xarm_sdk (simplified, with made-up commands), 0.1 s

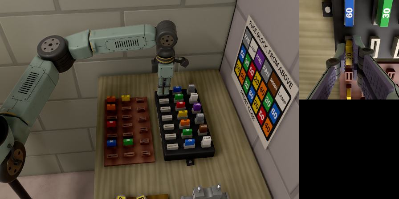R 712 334 70, 0 0 -100, 1 -100 0, 8. Base. Camera 587 -424 823, 7 68 -73, 100 -9 1
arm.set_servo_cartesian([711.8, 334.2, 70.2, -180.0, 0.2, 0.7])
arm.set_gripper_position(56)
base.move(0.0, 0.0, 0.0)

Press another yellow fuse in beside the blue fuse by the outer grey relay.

arm.set_servo_cartesian([710.9, 334.3, 72.2, -180.0, 0.2, 0.2])
arm.set_gripper_position(170)
